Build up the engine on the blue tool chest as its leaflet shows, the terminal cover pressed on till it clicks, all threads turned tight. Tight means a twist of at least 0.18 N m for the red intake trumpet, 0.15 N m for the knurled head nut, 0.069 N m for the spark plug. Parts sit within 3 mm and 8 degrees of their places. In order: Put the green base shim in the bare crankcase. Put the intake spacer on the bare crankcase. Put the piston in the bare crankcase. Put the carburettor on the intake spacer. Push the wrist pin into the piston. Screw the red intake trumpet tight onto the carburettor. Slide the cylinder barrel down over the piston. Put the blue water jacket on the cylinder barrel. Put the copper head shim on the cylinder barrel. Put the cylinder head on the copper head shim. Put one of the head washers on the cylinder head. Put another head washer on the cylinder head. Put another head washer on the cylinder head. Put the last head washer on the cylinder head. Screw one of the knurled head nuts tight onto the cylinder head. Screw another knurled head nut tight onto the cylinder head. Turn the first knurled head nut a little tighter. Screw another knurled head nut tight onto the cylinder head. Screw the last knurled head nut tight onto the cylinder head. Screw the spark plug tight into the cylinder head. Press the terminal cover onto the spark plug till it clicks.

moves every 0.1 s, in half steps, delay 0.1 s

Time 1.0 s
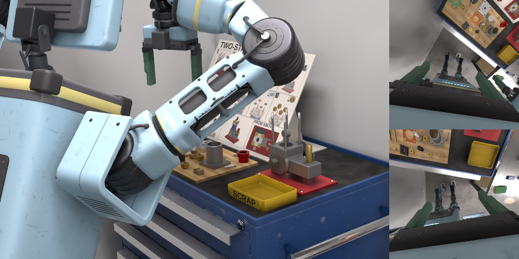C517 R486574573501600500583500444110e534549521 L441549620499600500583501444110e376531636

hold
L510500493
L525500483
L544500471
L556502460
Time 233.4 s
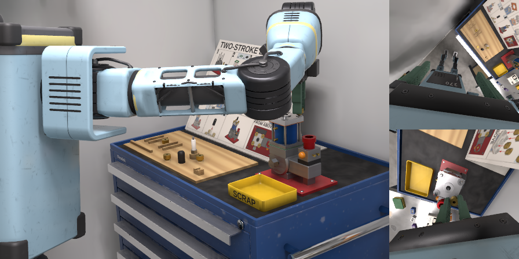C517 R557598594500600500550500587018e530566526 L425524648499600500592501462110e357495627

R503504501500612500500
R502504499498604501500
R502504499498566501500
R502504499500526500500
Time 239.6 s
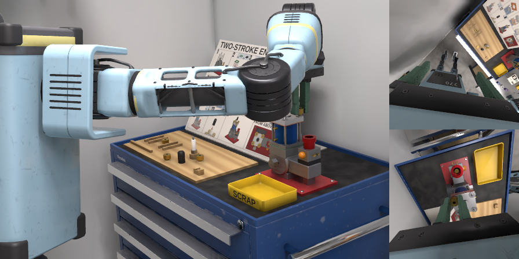C517 R557598594500600500410500456018e530567527 L425524647499600500592501462110e357495627

R501500502500610500500
R501500502500612500500
R501500502500610500500
R501500502500610500500
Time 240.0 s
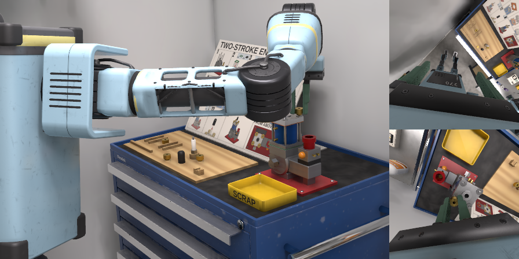C517 R557599594500600500407500538018e530567527 L425524647499600500592501462110e357495627

R501500502500612500500
R501500502500612500500
R503500501500612500500
R503500501500612500500
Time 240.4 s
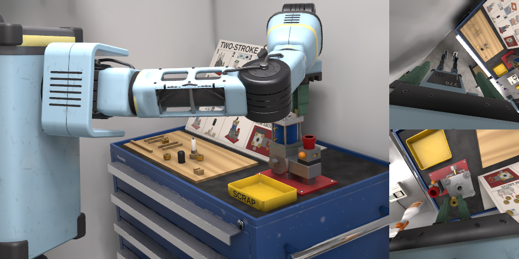C517 R557599594500600500466500594018e530568526 L425524647499600500592501462110e357495627

R503502501497610499500e500494500
R503502501497612499500
R503502501500612500500
R503502501500610500500
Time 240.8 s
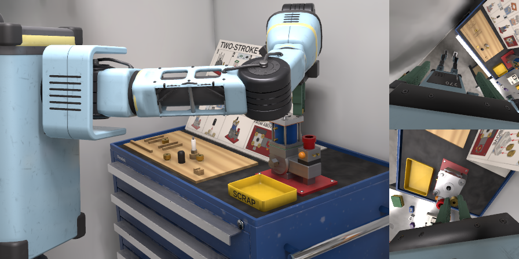C517 R557599594500600500547500588018e530567526 L425524647499600500592501462110e357495626

R503502501500610500500
R502502499500608500500
R502502499500574500500
R502502499500530500500
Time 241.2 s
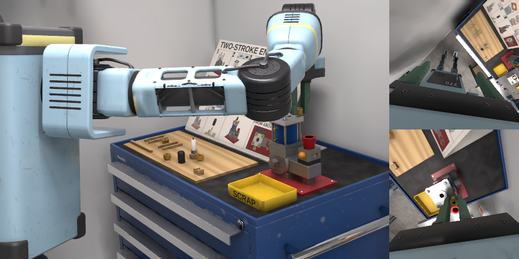C517 R557599594500600500597500526018e530567526 L425524648499600500592501462110e357495627

hold
hold
R500500500500500500510
R500500500500500500508
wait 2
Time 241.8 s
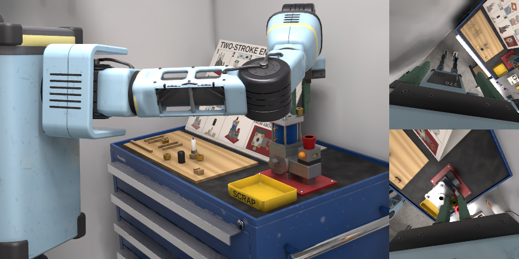C517 R557599594500600500599500512018e530567526 L426524648499600500592501462110e357495627

hold
hold
R500502500500496500500
R500500500500462500500
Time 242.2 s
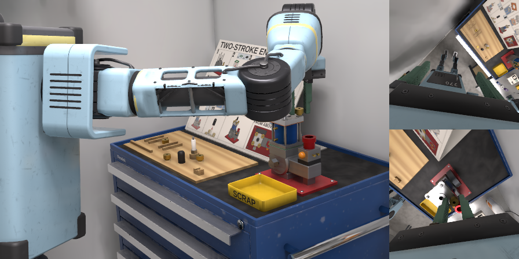C517 R557599594500600500599500512026e530567526 L425524648499600500592501462110e357495627

R500500500500418500500
R501500502500396500500
R500500500500390500500
R500500500500390500500
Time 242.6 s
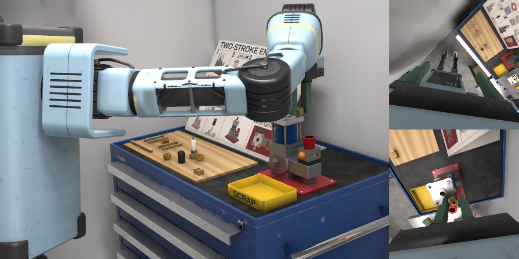C517 R557599595500600500581500559026e530567526 L425524647499600500592501462110e357495627

R500500500500390500500
R500498500500388500500
R500498500500388500500
R500500500500388500500
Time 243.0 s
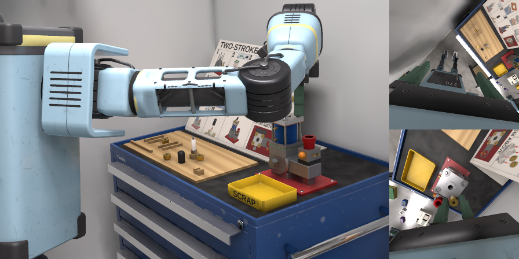C517 R557599595500600500510500599026e530567527 L425524648499600500592501462110e357495627

R500500500500390500500
R500500500500390500500
R500500500502388499500
R500500500502388499500e499492494
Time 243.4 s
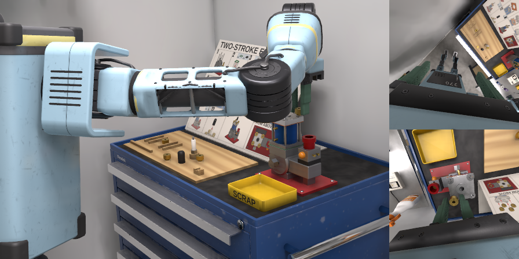C517 R557598595500600500433500575026e530568527 L425524648499600500592501462110e357495627

R500500500500390500500
R500498500500390500500
R500500500500390500500
R502500499500390500500
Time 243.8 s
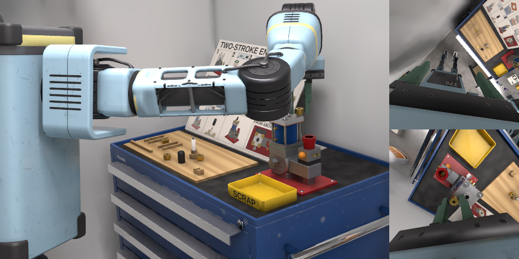C517 R557598595500600500400500500026e530567527 L425524647499600500592501462110e357495626

R500500500500388500500
R500500500500388500500
R500498500500390500500
R500498500500390500500
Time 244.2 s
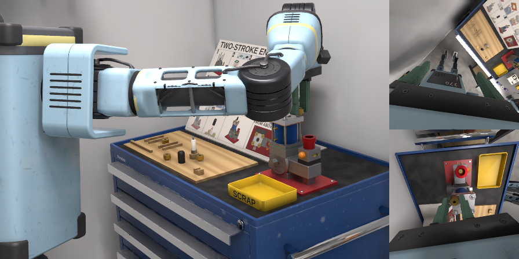C517 R557598594500600500433500426026e530567526 L425524648499600500592501462110e357495627

R500500500500390500500
R500500500500388500500
R500500500500390500500
R500500500500388500500
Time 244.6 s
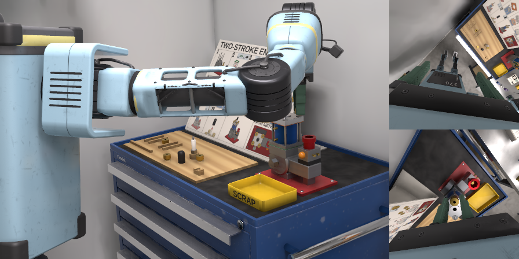C517 R558598595500600500509500400026e530567527 L425524648499600500592501462110e357495627

R500500500500392500500
R500500500500426500500
hold
R500500500500494500500
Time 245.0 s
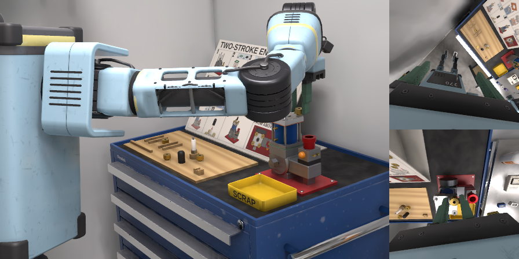C517 R557598595500600500573500432026e530567527 L425524648499600500592501462110e357495627

R500500500500500500483
hold
hold
hold
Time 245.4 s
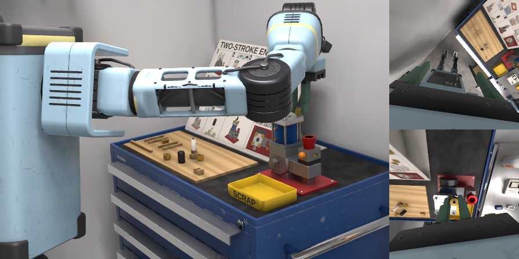C517 R558598594500600500575500434019e530567527 L425524648499600500592501462110e357495627

R500500500500502500500
R500500500498538501500
R500500500498582501500
R500500500500606500500e500496500
R500500500499610498500
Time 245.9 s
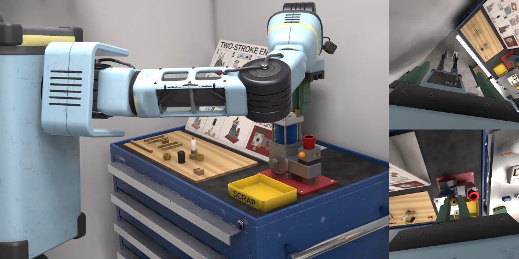C517 R558598594499600500552500414018e530568527 L426524648499600500592501462110e357495627

R500500500500610500500
R500500500500610500500
R498500501500612500500
R498500501500612500500
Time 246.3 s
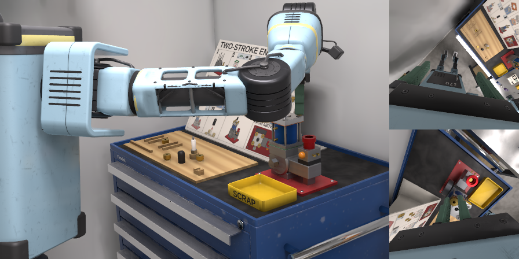C517 R558598594500600500472500404018e530567527 L425524648499600500592501462110e357495626

R499500503500610500500
R501500502500610500500
R501500502500612500500
R501500502500612500500e500494496
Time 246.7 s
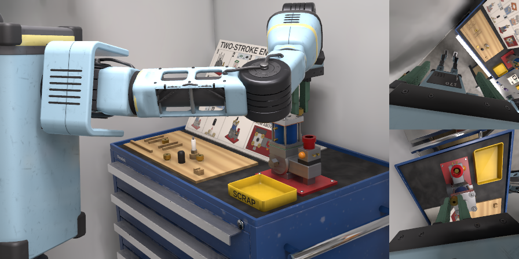C517 R557598594500600500410500456018e530568527 L425524647499600500592501462110e357495626

R501500502500610500500
R501500502500610500500
R501500502500612500500
R501500502500612500500
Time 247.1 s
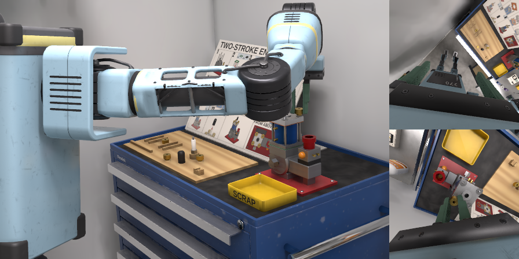C517 R557598594500600500407500538018e530567526 L425524647499600500592501462110e357495627

R501500502500610500500
R501500502500610500500
R501500502500612500500
R503500501498612501500
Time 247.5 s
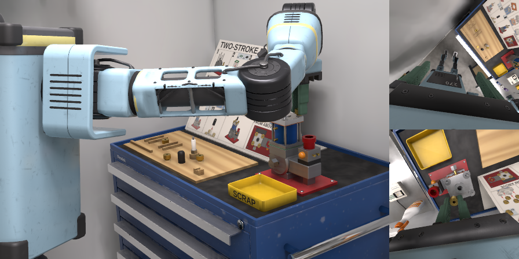C517 R557598594500600500466499594018e530567526 L425524647499600500592501462110e357495627

R503500501498610501500
R503500501499610498500
R503500501499610498500
R503500501500612500500
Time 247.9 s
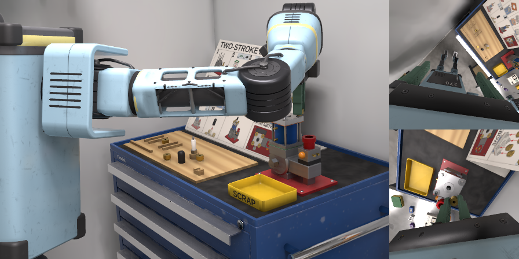C517 R557598594500600500547500588018e530567527 L425524647499600500592501462110e357495627

R503500501500612500500
R503500501500608500500
R502500499500574500500
R500500500500530500500
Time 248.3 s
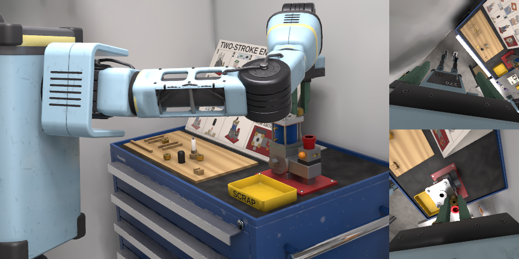C517 R557598594500600500597500525018e530568527 L425524647499600500592501462110e357495627

hold
hold
R500500500500498500510
R500500500500498500508
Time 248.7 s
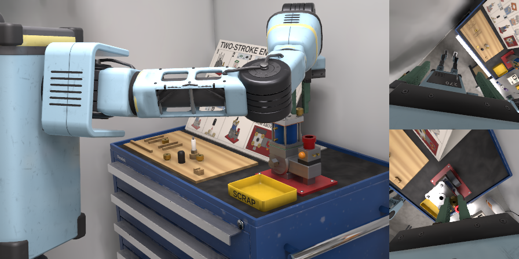C517 R557598594500600500599500512018e530568527 L425524648499600500592501462110e357495627

hold
hold
R500500500500498500500
R500500500500464500500
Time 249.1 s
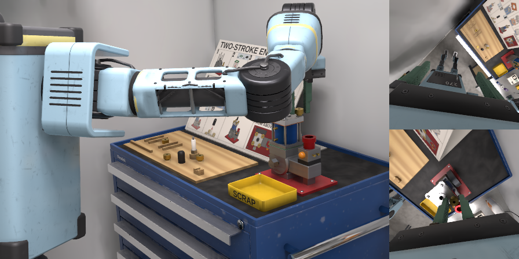C517 R557598594500600500599500513026e530568527 L425524648499600500592501462110e357495627

R500500500500418500500e500494500
R500500500500394500500
R502500499500390500500
R500504500500390500500
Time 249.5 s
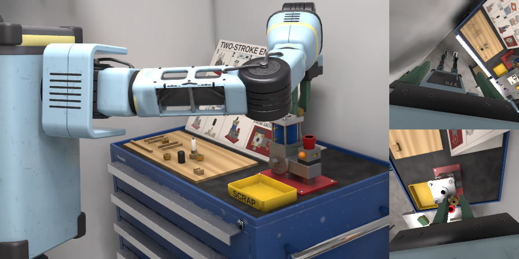C517 R557598594500600500574500567026e530567526 L425524647499600500592501462110e356495626

R501500502500390500500
R500498500500390500500
R500500500500390500500
R500500500502388499500
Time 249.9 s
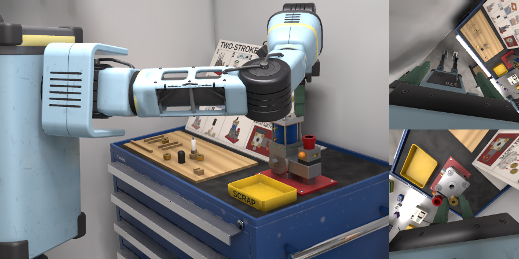C517 R557598595500600500500500600026e530567527 L425524648499600500592501462110e357495626

R500500500502388499500
R500500500500390500500
R500500500500390500500
R500500500500388500500
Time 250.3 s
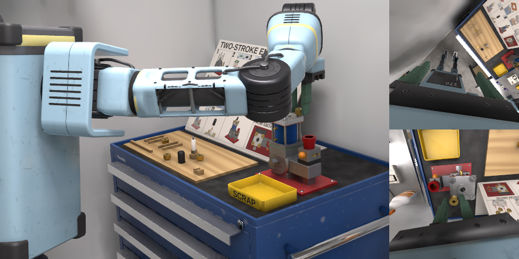C517 R557598595500600500426500567026e530567527 L425524647499600500592501462110e357495626

R500500500500390500500
R500500500500390500500
R500500500500388500500e499492494
R500500500500388500500
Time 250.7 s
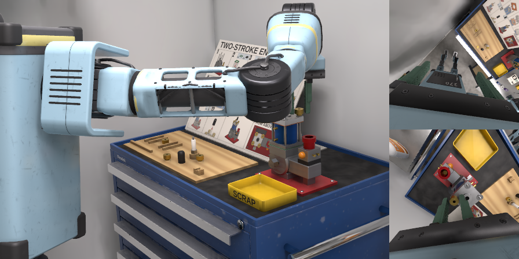C517 R557598595500600500400500490026e530568527 L425524648499600500592501462110e357495626

R500498500501388502500
R500500500501390502500
R500500500500390500500
R500500500500390500500
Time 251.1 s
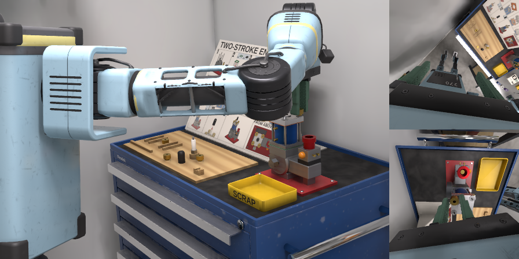C517 R557598595500600500441500420026e530567527 L425524647499600500592501462110e357495626

R500500500500388500500
R500500500500388500500
R500500500500390500500
R500500500500390500500
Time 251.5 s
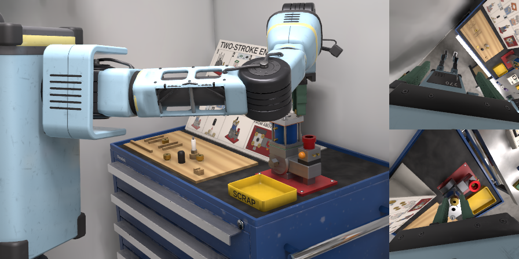C517 R557598595500600500520500402026e530567527 L425524648499600500592501462110e357495627

R502500499500392500500
R500500500500428500500
R500500500500470500500
hold
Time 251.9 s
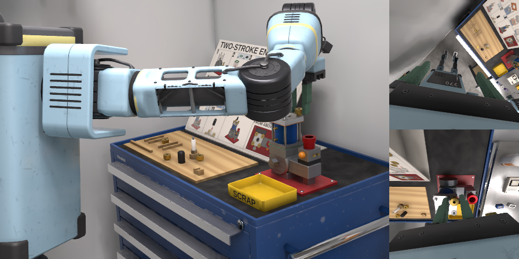C517 R557598595500600500574500433026e530567527 L425524648499600500592501462110e357495627

hold
R500500500500502500483
hold
hold
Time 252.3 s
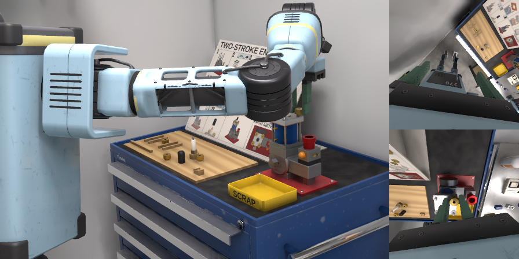C517 R558598595500600500575500434019e530567527 L425524648499600500592501462110e357495627

hold
R500500500500502500500
R500500500500538500500
R500500500500582500500
R500502500500604500500
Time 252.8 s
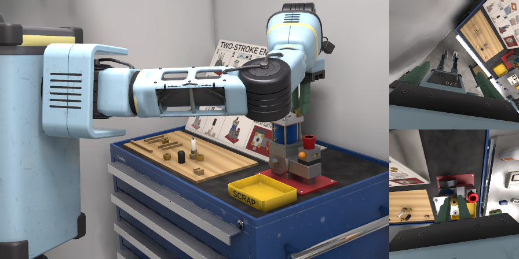C517 R558598594500600500560500420018e530567527 L425524648499600500592501462110e357495627

R500502500500610500500
R500502500500610500500
R498502501500610500500
R498502501500610500500
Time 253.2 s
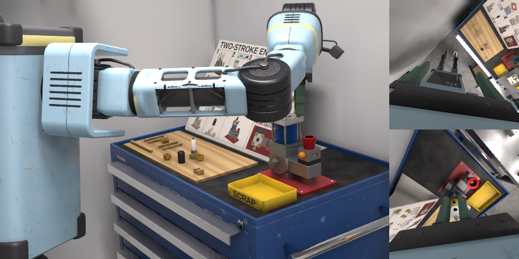C517 R558598594500600500482500402018e530567527 L425524647499600500592501462110e357495627

R498502501500612500500
R499502503500612500500
R499502503500612500500e500496500
R499502503500610500500
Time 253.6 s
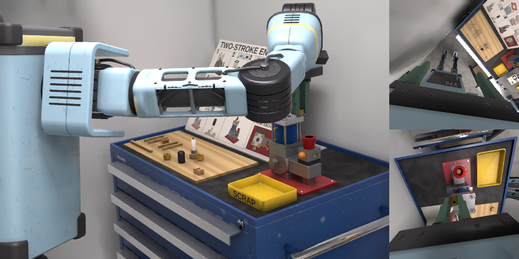C517 R557598594500600500415500448018e530568527 L425524647499600500592501462110e357495627

R501502502500610500500
R501502502500612500500
R501502502500612500500
R501502502500610500500
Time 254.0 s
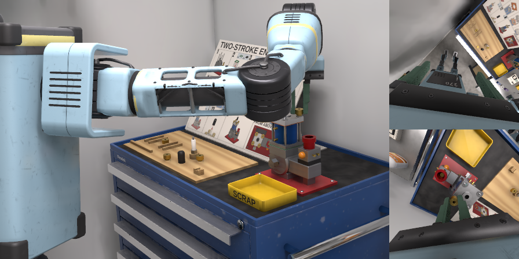C517 R557598594500600500404500528018e530567527 L425524647499600500592501462110e357495627

R501502502500610500500
R501502502499612498500
R501502502499612498500
R501502502500610500500
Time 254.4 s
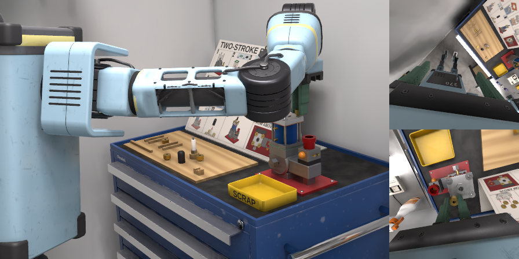C517 R557598594500600500456500590018e530567527 L425524647499600500592501462110e357495626

R503502501500612500500
R503502501500612500500e501496502
R503502501500612500500
R503502501500610500500
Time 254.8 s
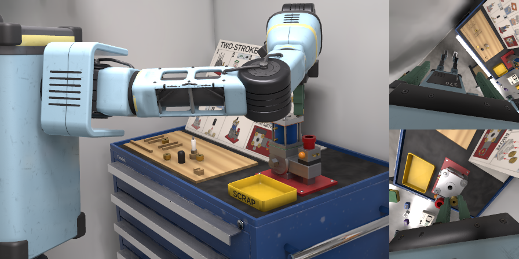C517 R557599594500600500537500593018e530567527 L425524647499600500592501462110e357495626

R503502501500610500500
R503502501500610500500
R502502499500608500500
R502502499500574500500
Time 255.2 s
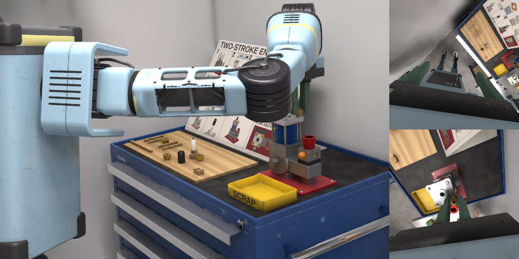C517 R557599594500600500594500535018e530567526 L425524647499600500592501462110e357495626

R500502500498530501500
hold
hold
R500502500500500500510
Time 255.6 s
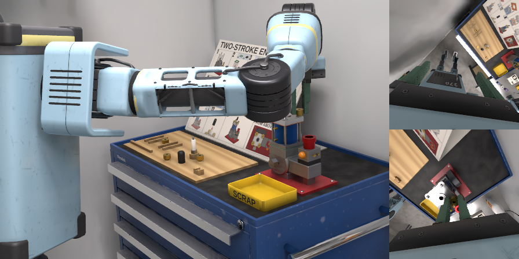C517 R557599594500600500599500512018e530568527 L425524648499600500592501462110e357495626

R500502500500500500508
hold
hold
R502498499500496500500
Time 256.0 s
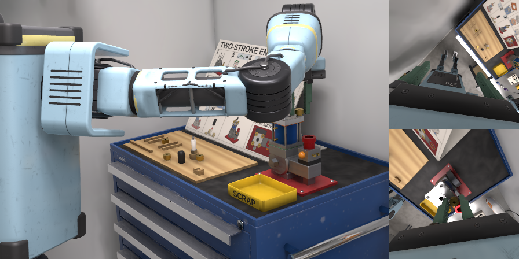C517 R557599595500600500599500512026e530568527 L426524648499600500592501462110e357495626

R502498499500464500500
R500500500500424500500
R498502501500404500500
R500500500501398502500
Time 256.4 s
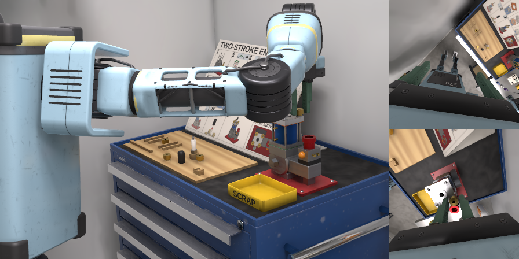C517 R557599594500600500588500548026e530568527 L425524648499600500592501462110e357495626

R500500500501398502500e500496500
R500500500500398500500
R500498500502398499500
R500502500500398500500
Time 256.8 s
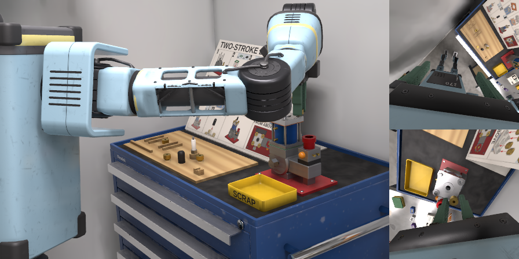C517 R557599594500600500530500595026e530567527 L425524647499600500592501462110e356495626

R500500500500398500500
R500500500500398500500
R500500500502398499500
R500500500502398499500
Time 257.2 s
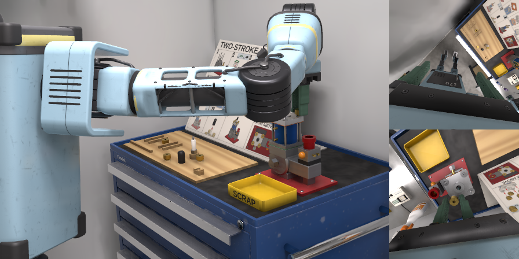C517 R557599594500600500455500590026e530567527 L425524648499600500592501462110e357495626

R500500500500398500500
R500500500500398500500
R500500500500398500500
R500500500500400500500
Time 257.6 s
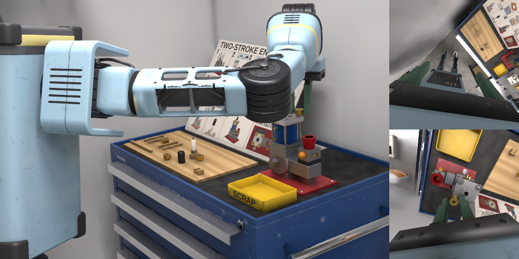C517 R557599594500600500406500533026e530568527 L425524648499600500592501462110e357495626

R500500500500432500500e501496502
R500500500500474500500
R500498500500496500500
R500500500
